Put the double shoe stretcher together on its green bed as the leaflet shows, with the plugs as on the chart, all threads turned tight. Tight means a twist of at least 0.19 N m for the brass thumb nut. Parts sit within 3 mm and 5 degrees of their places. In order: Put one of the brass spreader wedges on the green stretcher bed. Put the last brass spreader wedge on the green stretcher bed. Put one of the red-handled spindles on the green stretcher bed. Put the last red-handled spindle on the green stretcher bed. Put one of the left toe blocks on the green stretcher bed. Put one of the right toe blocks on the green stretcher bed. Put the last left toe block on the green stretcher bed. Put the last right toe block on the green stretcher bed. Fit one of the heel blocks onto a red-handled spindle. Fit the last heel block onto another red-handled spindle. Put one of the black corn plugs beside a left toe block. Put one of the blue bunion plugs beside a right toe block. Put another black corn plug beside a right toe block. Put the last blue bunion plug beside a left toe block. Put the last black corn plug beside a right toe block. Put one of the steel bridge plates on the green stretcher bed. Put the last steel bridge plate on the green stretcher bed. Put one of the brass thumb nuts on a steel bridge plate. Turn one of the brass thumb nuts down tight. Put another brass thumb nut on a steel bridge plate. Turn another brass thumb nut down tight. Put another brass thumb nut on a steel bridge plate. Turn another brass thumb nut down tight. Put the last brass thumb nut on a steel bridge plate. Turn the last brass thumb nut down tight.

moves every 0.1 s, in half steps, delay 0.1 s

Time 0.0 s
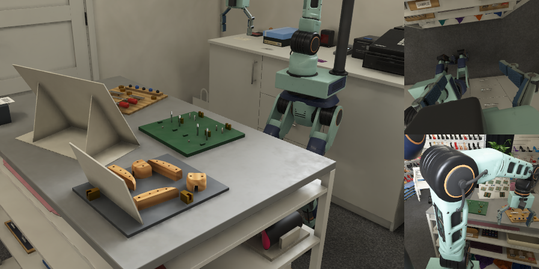C524 R540591765499600500424499564138e628510769

hold
R500496500
R500482500e500482500
R500466500e500464500
R500454500e500456500
R500448500e500458500
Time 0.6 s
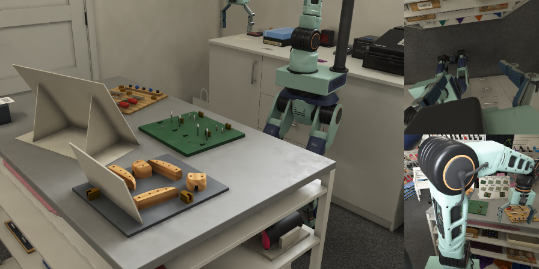C524 R540586765499600500423499564138e628507769

R500450500e500458500
R500458500e500458500
R500460500e500458500
R500460500e500460500
R500462500e500460500
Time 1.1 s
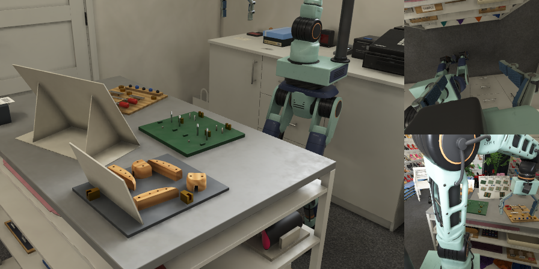C524 R540573765499600500423499564138e628495769

R500472500e498460499
R500486500e498472499
hold
hold
hold
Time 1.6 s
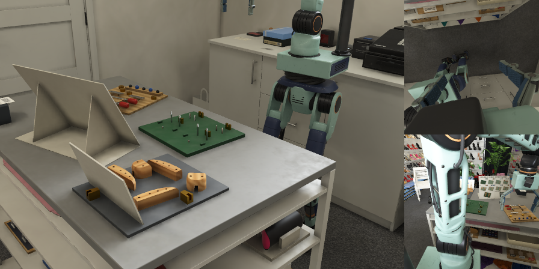C524 R540568765499600500424499564138e628487769

hold
R504502491500502500460
R507506478501506503460
R511512457501510503460e513504520
R517518437501514503460e512506522
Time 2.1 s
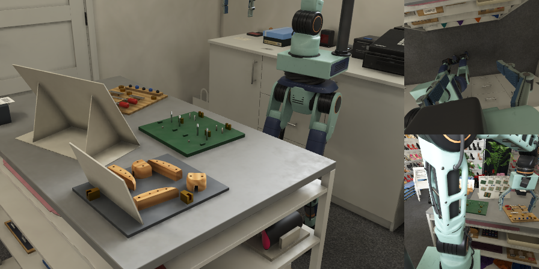C524 R541569762498600501426498567124e629488770

R522526414501520506500e511504512
R529530400500524507500
R530532395500524507500
R529532393498526506500
R529534390497526508500e485496486
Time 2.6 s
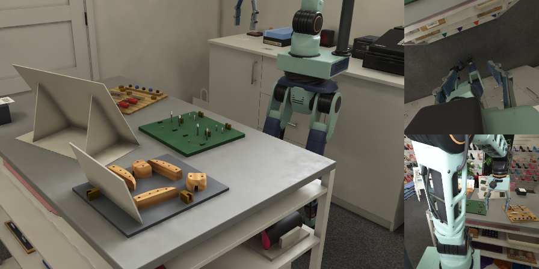C524 R548577737493600503441493580090e631488772

R530532391497526508500e479494481
R530532391496524507500
R529534390496524507500
R530534388496526507500e465494455
R530532388495526508500
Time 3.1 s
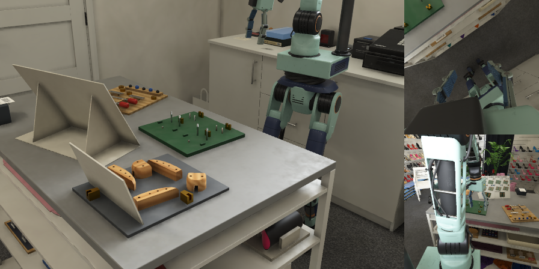C524 R555585710487599504460491591090e626486764

R529532390495526508500
R529532390496526507500
R529532390496524507500
R529532390493524507500
R529532390492524509500
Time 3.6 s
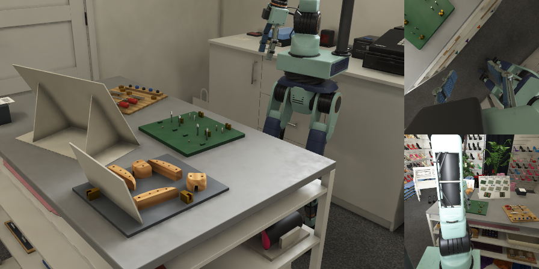C524 R565595677480598506487492599090e616486745

R529532390495524508500
R530534388495524508500
R529532390492524509500
R526530393492524509500
R525530399493522507500
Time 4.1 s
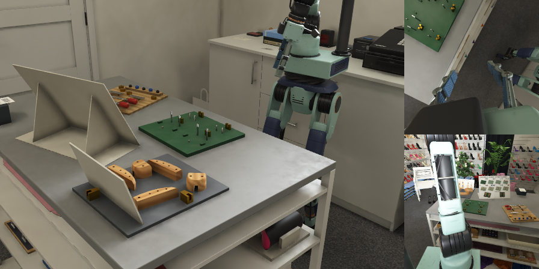C524 R573603646474596506511497599090e612493720

R523528410493520507500
R520524422493516507500
R514518438494512506500
R510514452495510504500
R506508468496506502500
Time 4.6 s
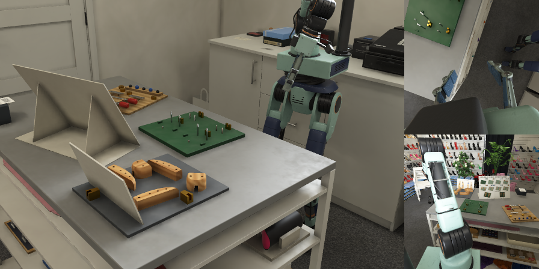C524 R579610625469595507527502596090e614504699

R505504482497504501500
R503502492
hold
hold
hold
hold
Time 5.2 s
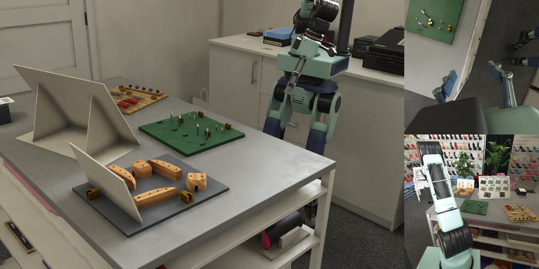C524 R580611622469595507530503595090e614507696

B500501499
B500503498
B499504497
B499505495
B499506494
R498500499 B499508493
